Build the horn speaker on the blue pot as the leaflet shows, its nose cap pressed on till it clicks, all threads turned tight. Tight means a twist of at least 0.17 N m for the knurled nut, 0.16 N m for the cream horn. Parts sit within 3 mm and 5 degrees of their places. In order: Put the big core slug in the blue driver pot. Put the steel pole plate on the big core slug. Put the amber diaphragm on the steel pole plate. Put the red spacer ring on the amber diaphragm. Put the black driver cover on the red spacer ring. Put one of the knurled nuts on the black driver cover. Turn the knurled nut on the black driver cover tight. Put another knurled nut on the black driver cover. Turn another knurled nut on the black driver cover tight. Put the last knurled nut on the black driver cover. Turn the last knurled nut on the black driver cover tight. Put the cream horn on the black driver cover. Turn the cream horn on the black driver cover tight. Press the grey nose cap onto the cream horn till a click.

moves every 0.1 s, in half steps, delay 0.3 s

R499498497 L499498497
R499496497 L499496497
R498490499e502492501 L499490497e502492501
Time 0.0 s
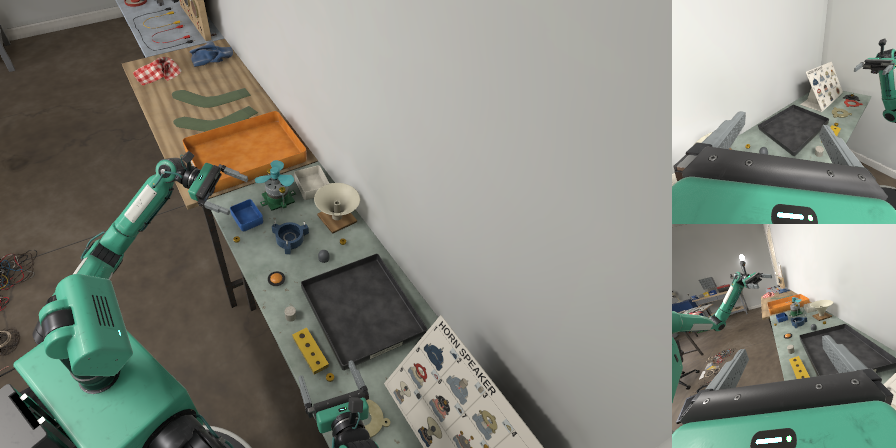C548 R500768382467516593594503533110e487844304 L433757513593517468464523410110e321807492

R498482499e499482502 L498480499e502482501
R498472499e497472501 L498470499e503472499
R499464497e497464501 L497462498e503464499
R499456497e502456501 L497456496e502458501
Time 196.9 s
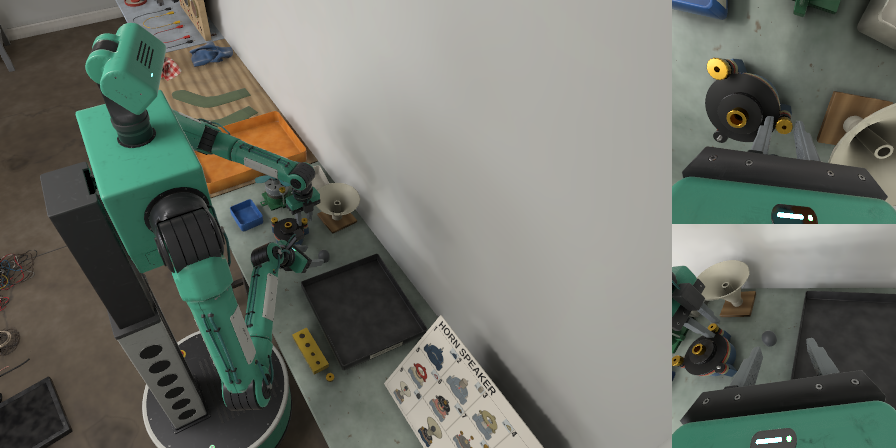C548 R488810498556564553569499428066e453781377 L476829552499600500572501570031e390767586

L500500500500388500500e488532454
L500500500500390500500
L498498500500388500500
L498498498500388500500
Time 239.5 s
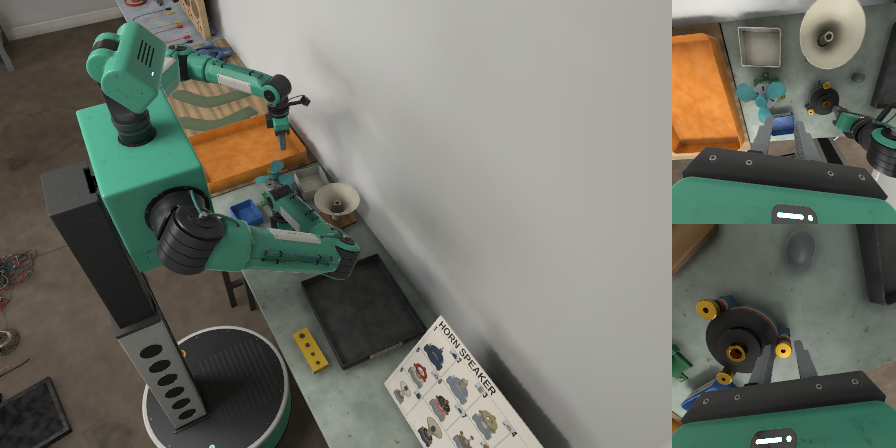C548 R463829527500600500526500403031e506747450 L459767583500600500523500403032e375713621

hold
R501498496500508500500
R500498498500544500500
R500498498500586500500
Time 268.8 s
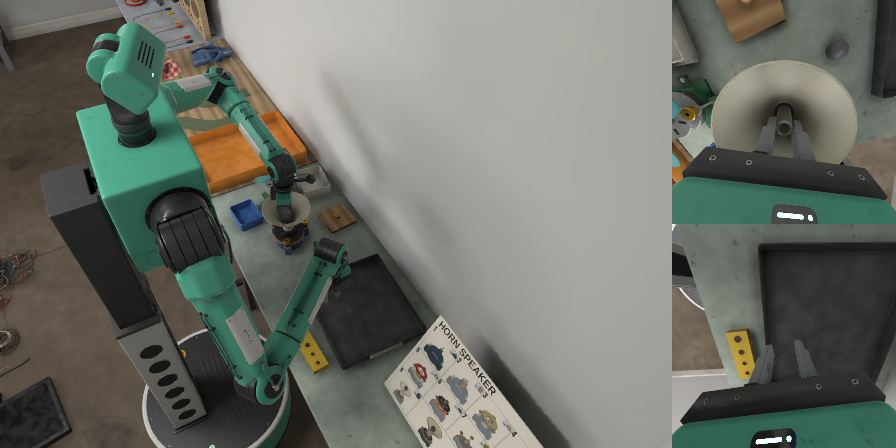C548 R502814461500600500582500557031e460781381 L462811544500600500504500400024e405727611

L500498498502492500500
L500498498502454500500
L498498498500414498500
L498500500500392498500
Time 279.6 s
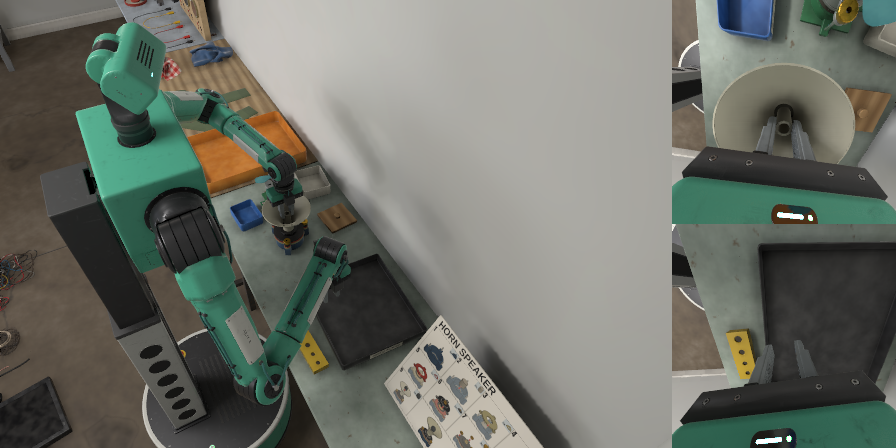C548 R502814461500600500582500557031e460781381 L463811544500600500595500532023e395742606

L496498497502610500500
L496498497500610500500
L494498499500610500500e525462509
L496498499500612502500
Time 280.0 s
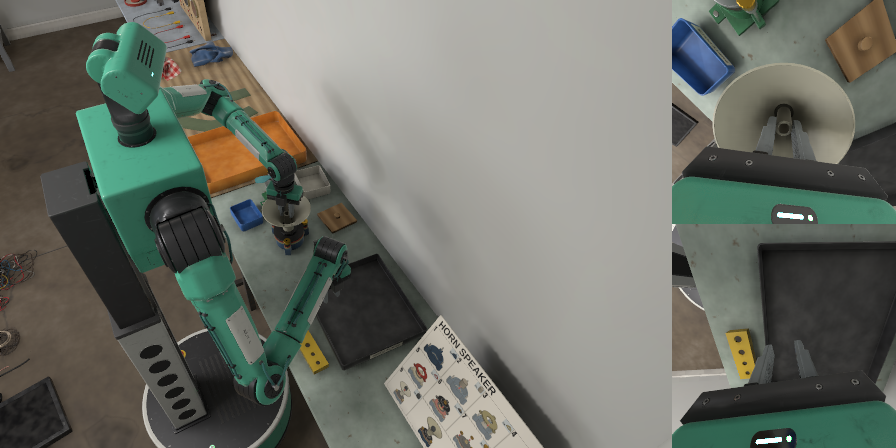C548 R502814461500600500582500557031e460781381 L463811544500600500590500456023e399735608

L496498499500588502500
L496498501500544500500
hold
hold
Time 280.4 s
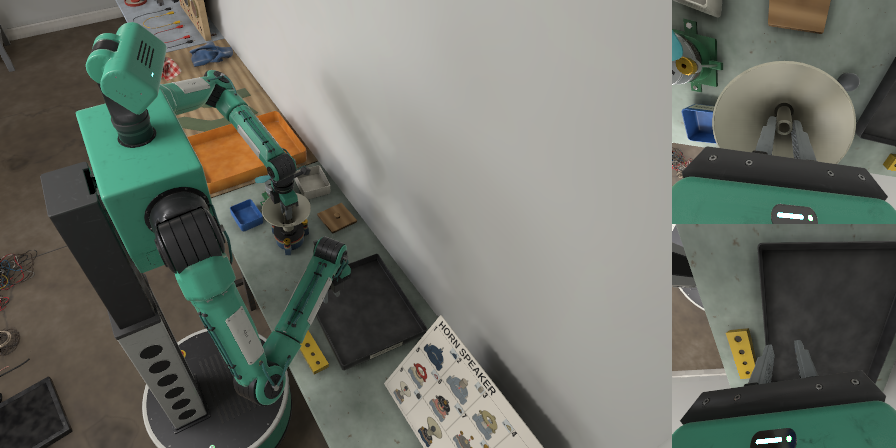C548 R502814461500600500582500557031e459781381 L463811544500600500538500407024e404729610

L498498500502532500500
L498498500502562500500
L498498500500576500500
L498498500500572502500
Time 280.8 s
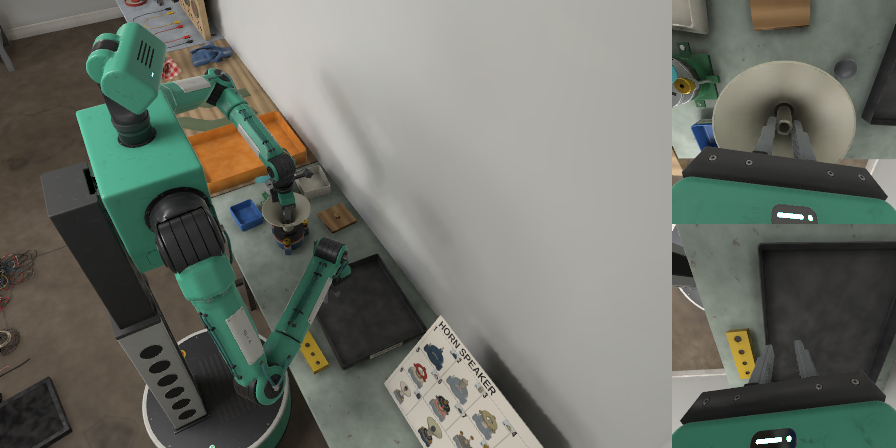C548 R502814461500600500582500557031e459781381 L462811544500600500526500403024e404728610

L498498500502548500500
hold
L498498500500504500500
hold
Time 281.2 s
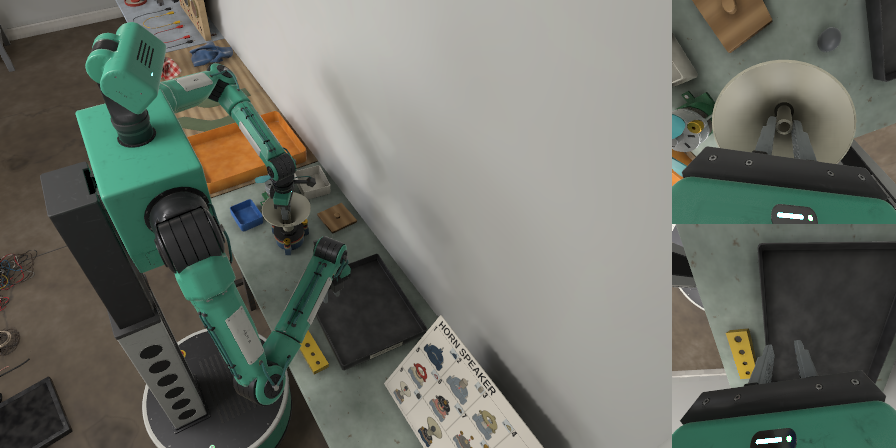C548 R502814461500600500582500557031e460781381 L462811544500600500480500402024e407724611

hold
R497498504500494500500 L498498500500500500510
R496498512502484498500 L498498500500500500508
R496498518502472498500
R493498523504460497503
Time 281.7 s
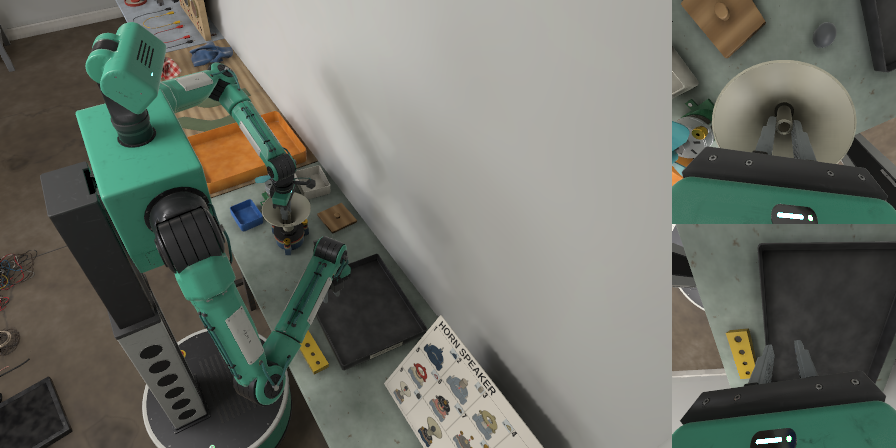C548 R502814461500600500582500557031e460781382 L462811544500600500478500402024e407724611

R494496527504448497500
R494496531505436495503 L498494498
R493498533505426493500 L498474498
R491500535505416491500e555474495 L502452502
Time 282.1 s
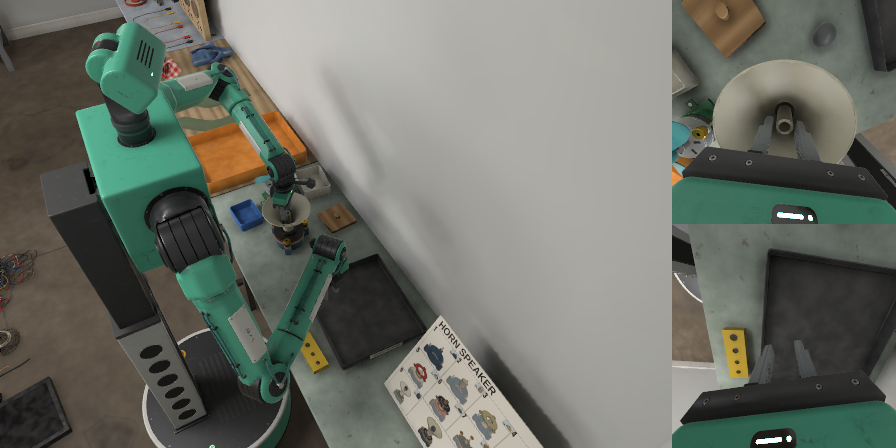C548 R501814465501600502567498574034e464779382 L462811544500600500478500402032e407724611

R491498535506412489500 L518432513
R493500533504410488505 L536422529
R493500533504410486500 L558428546
R494502531502410486500 L571446560
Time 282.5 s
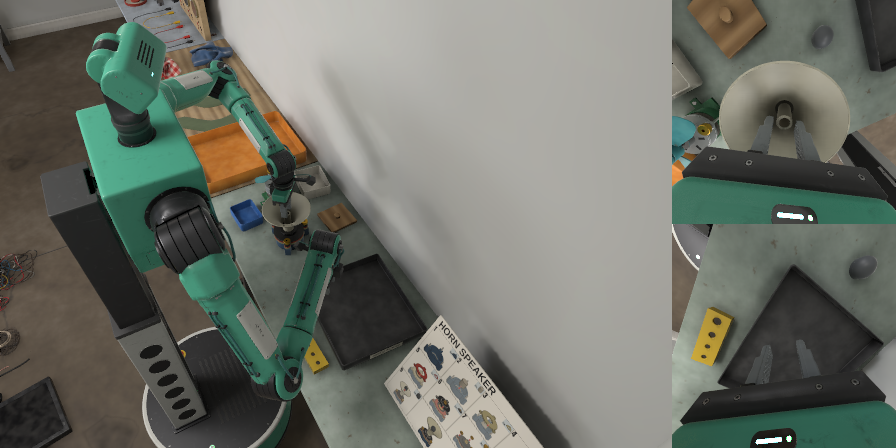C548 R500814472504600506517493598036e475774381 L463805544500600500478500402032e407719613

R494502529502410484500 L575472573
R494502529500410482504 L574496583
R492502529500412482500 L558532582e511502495
R492502529499410480500 L542558578
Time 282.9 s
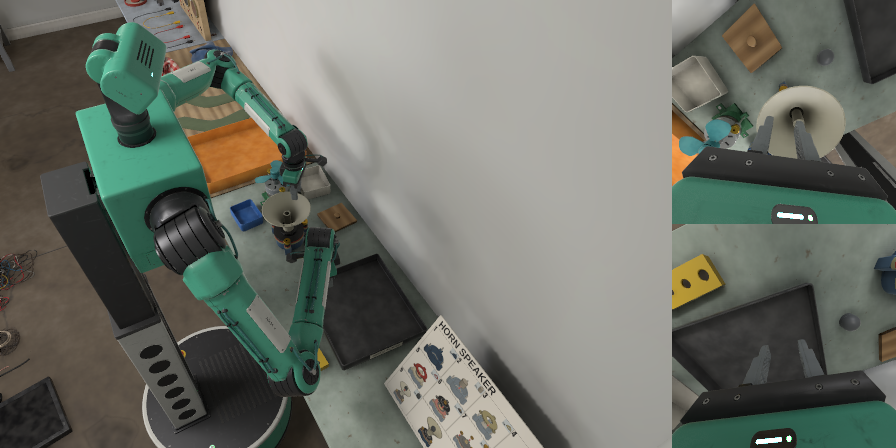C548 R499814479508599512454493588041e484769381 L476792555500600500478500402032e409712614

R494502527499412480500 L516580561
R494502527497412477505 L496588542
R494502527497412475500 L487576522
R492502527495412475500 L488550513
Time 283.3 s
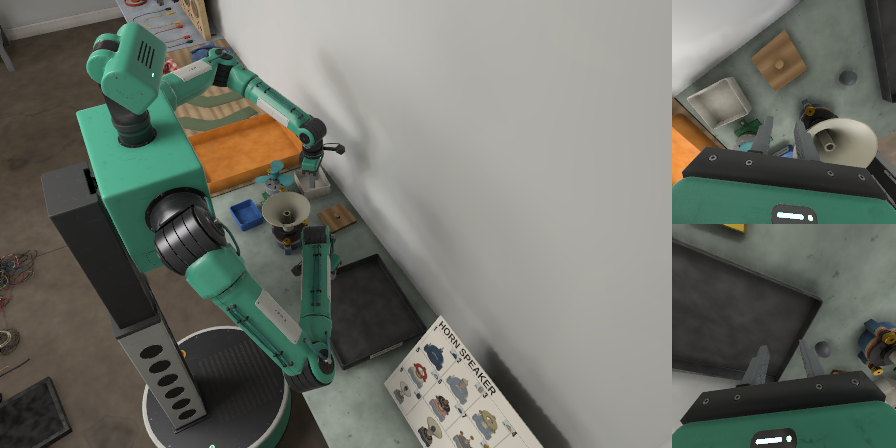C548 R498815485512598518410503543045e492764384 L487800572500600500478499402032e409714613

R495502526496412473500 L493524505
R495502526494412473504
R495504526494414471500e539468527 L498498498
R494504527494416471500
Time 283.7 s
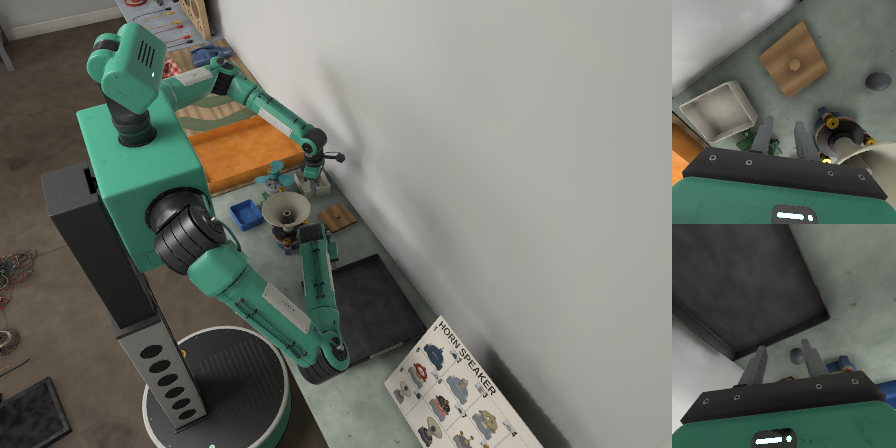C548 R497816491515596523404519481050e500758387 L485814577500600500478500402032e408720612

R494504529492414469500
R492502529492416469500
R492504529490416466500
R492506527491416464503
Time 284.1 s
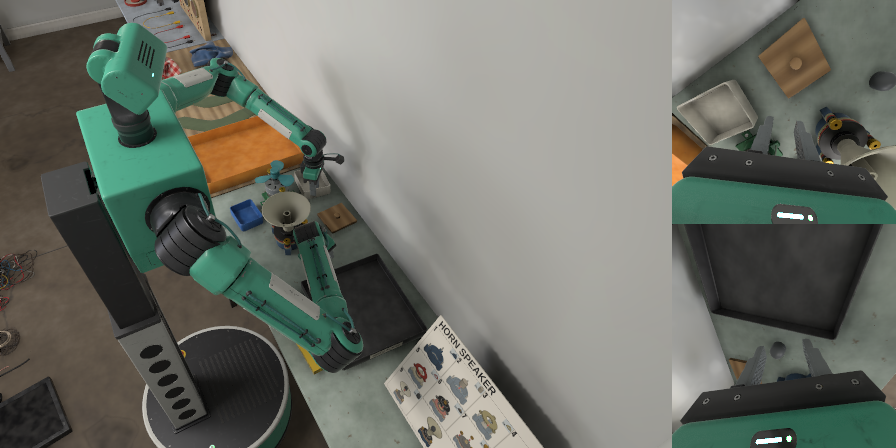C548 R496817498519594530445535424054e507752393 L485814577500600500478500402032e408720612

R494506529489416464500
R492506531489418462500
R493506533489420462500
R491510533487420462500
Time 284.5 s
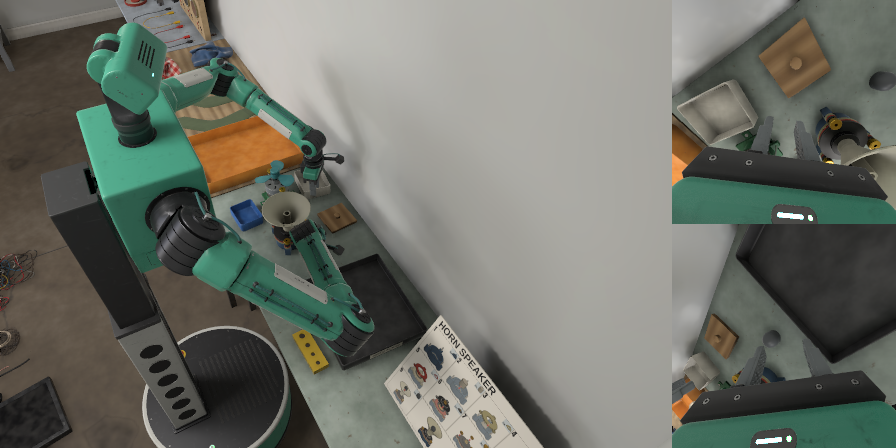C548 R495819504521591535508534406057e513746401 L485814577500600500478500402032e408720612

R494510531487428464500
R492510531488436466500
R492510529492448473500
R492510527493458479500
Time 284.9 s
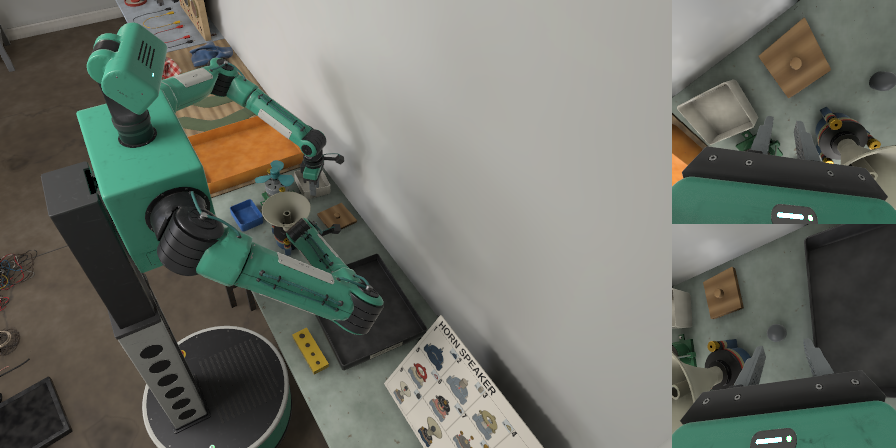C548 R494821511524589540559519421057e518740412 L485814577500600500478500402032e408720612

R492514531496476487500
R489514535
R491510523
R497502508500500500500
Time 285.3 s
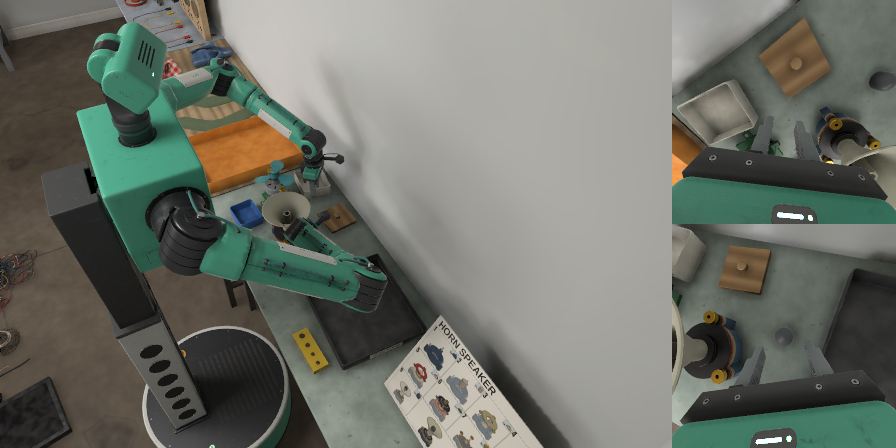C548 R493823517526587543585501447057e519737422 L485814577500600500478500402032e408720612

hold
hold
hold
hold
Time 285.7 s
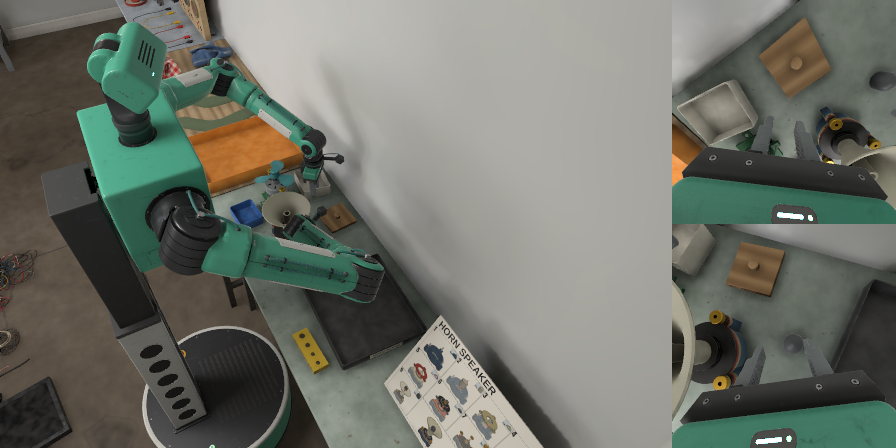C548 R492825522526587543585500448057e518738425 L485814577500600500478500402032e408720612

hold
L498498498
hold
R501500496 L499498496
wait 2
R498498498
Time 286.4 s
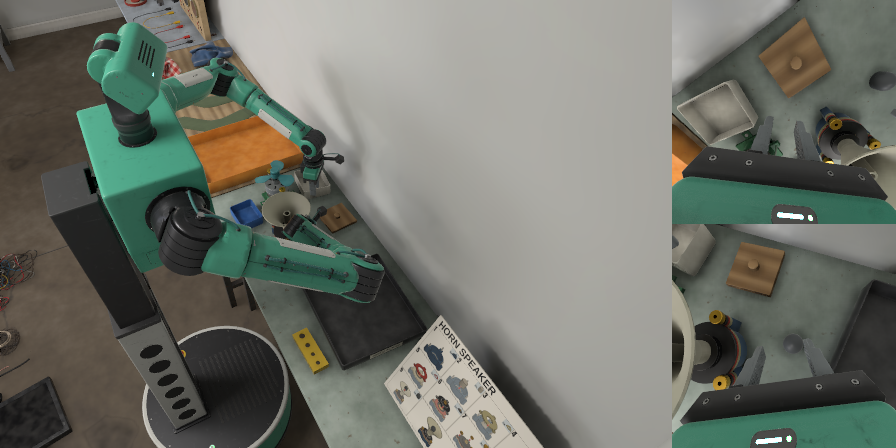C548 R492825521526587543585500448057e518738425 L485814577500600500478500402032e408720612

hold
R500500498
R504512497
R510528497
R516544500
R518552502500500498500
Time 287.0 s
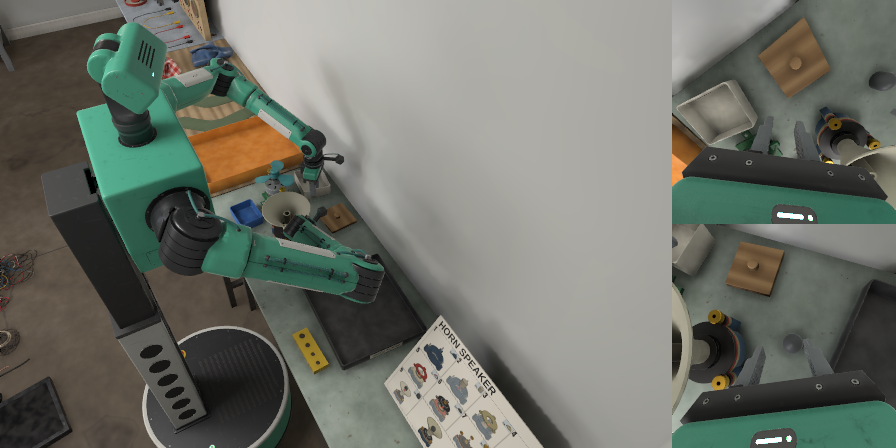C548 R492826521526587543585500448057e518738425 L485814577500600500478500402032e408720612

R514548504
R505536505
R503526504
R502520502
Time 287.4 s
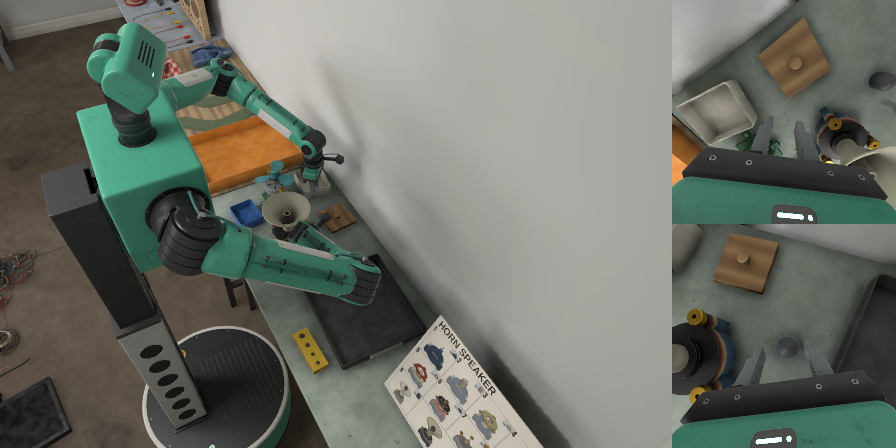C548 R496835521526587542585500448057e516743426 L485814577500600500478500402032e408720612

R502512500
hold
R498498498
R498496498500500500460
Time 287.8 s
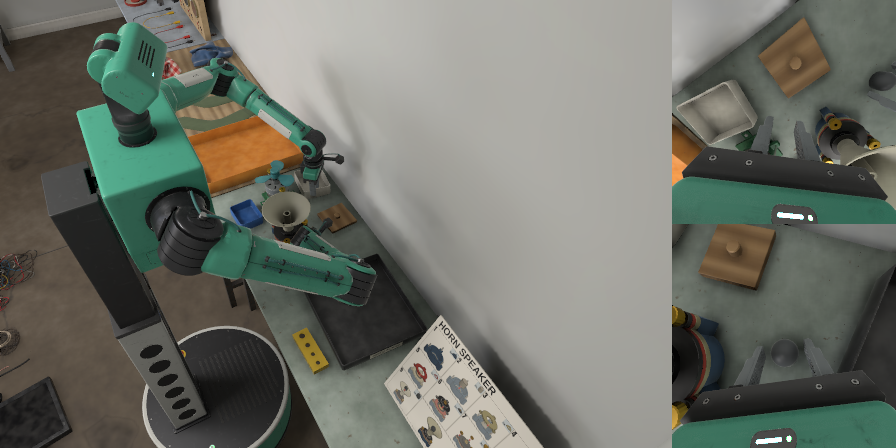C548 R497841523526587543585500448057e514745427 L485814577500600500478500402032e408720612

R498498498500500500460
R498498498500500500460
hold
hold
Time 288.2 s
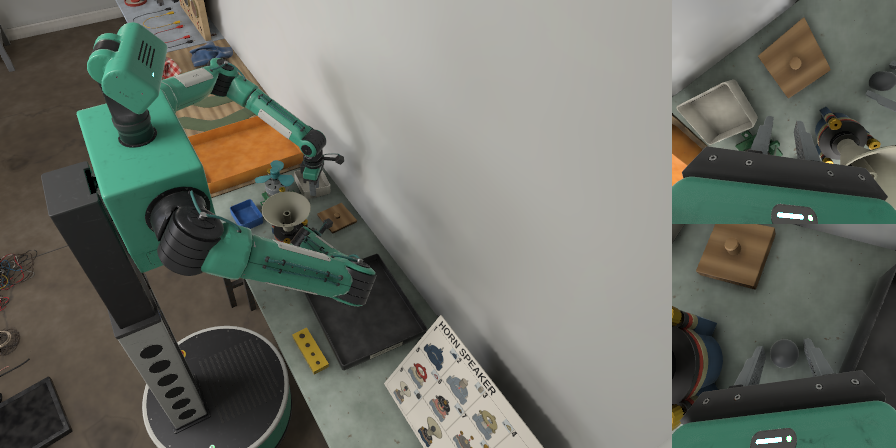C548 R497841523526587543585500448057e514745428 L485814577500600500478500402032e408720612

hold
R500498498500500500460
R500498498500500500490
R500498498500500500490
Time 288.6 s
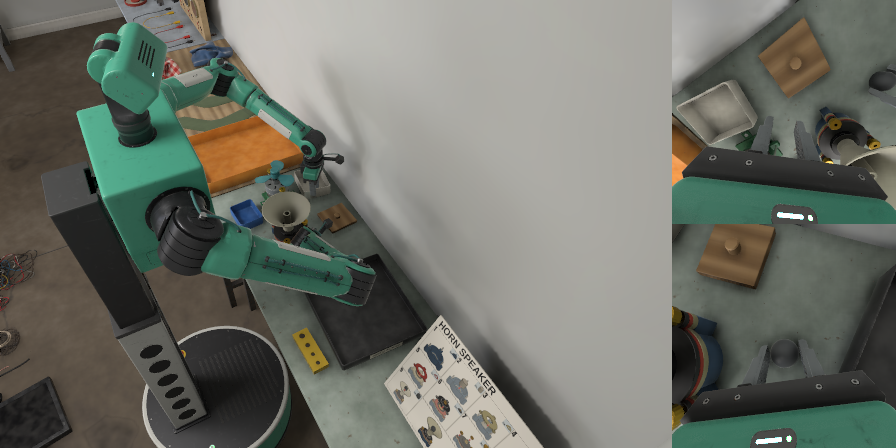C548 R497841523526587543585500448038e514745428 L485814577500600500478500402032e408720612

R498498498500500500490
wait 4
R498478498
R499452496
R499426496
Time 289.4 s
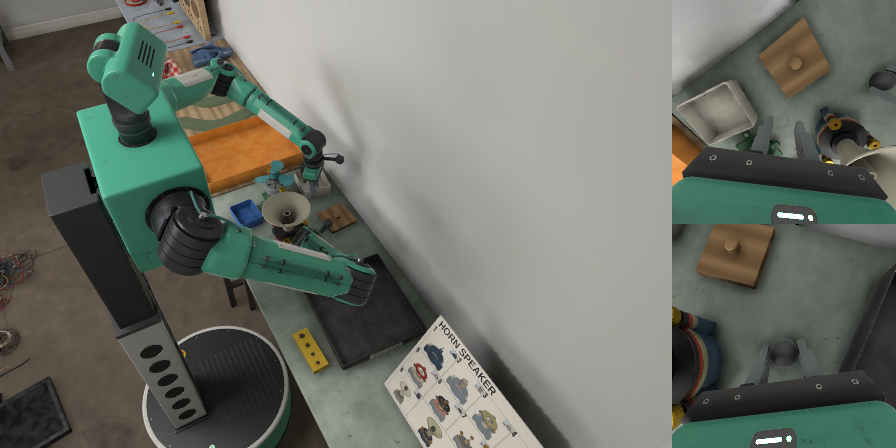C548 R497841523526587542585500448038e514745428 L485814577500600500478500402032e408720612

R497412494500496500500
R496398497500492500500
R496392497500490500500
R494392499500488500500
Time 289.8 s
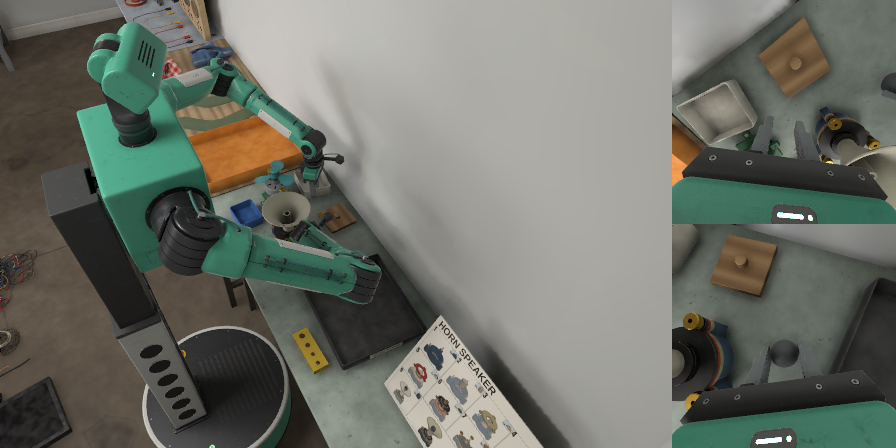C548 R496828522526587543586500449038e518738425 L485814577500600500478500402032e408720612

R490392501500488500500
R477394507500488500500
R458402512500486500500
R434424523500486500500e506456547
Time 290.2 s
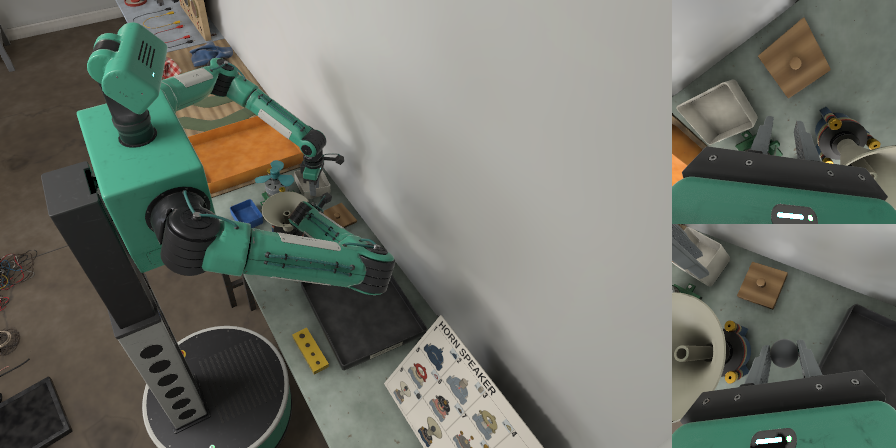C548 R495806522522587545590500456038e525724423 L485814577500600500478500402032e408720612

R413446531500486500500e495476566
R400472535500488500500e483502578
R398490537500488500500e475520579
R403508533500490500500
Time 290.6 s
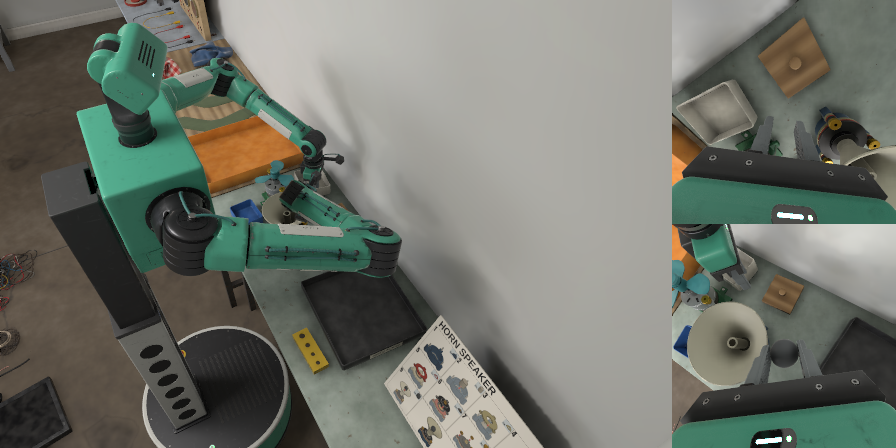C548 R483790527518587547594500465038e526715432 L485814576500600500478500402032e408720612

R413518529500494500500
R443528517
R475530505
R494520497502498500500
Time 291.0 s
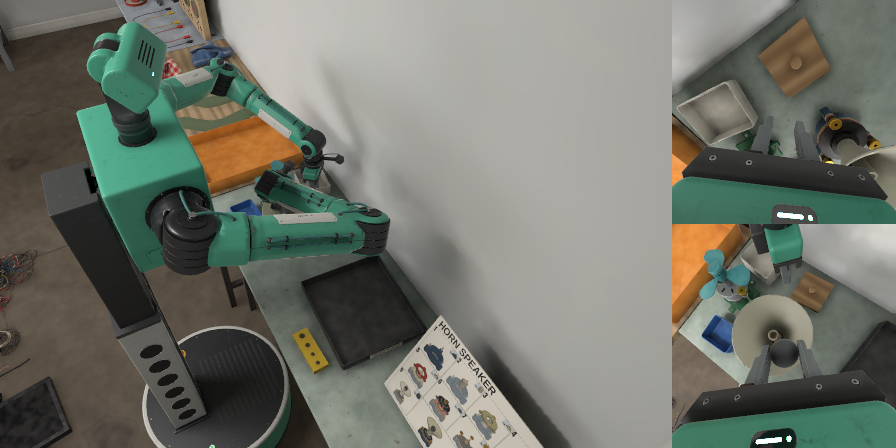C548 R463790535515587547596500471038e520720448 L485814577500600500478500402032e408720612

hold
R501500496500500500500
hold
hold
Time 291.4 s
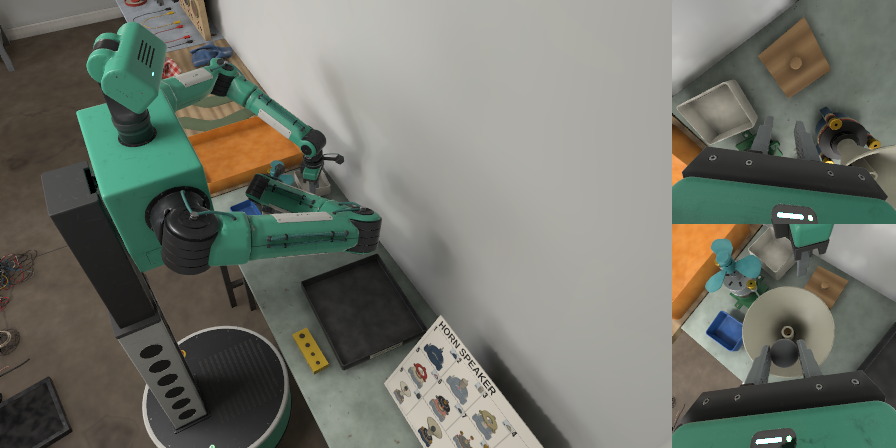C548 R460795535514587548596500472038e518724450 L485814577500600500478500402032e408720612

hold
hold
hold
hold
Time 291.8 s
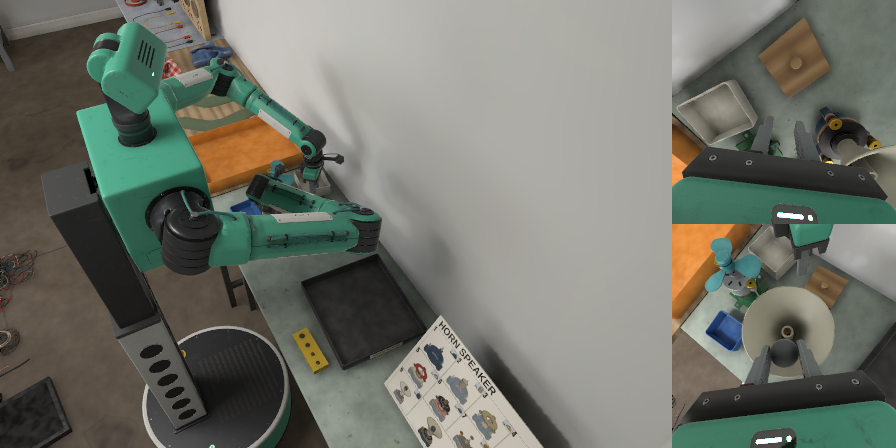C548 R460795536515587548596500472038e518724450 L485814577500600500478500402032e408720612

R507504507501500504500
R514510518505500511500
R522516529506500519500
R523520535507500523500
R520524529506500519500
R512526516505500511500
